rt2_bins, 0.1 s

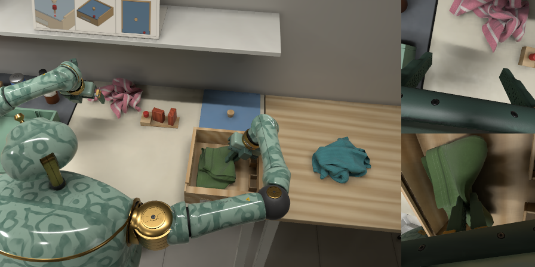R 508 -397 71, -5 47 -88, 11 -88 -47, 8. L 616 154 163, 42 3 -91, 7 -100 0, 110. Base. Camera -340 -425 1213, 64 10 -77, 18 -98 2

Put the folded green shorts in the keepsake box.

0 128 126 123 122 127 128 244 128 128 128 128 128 128 0 128 128 128
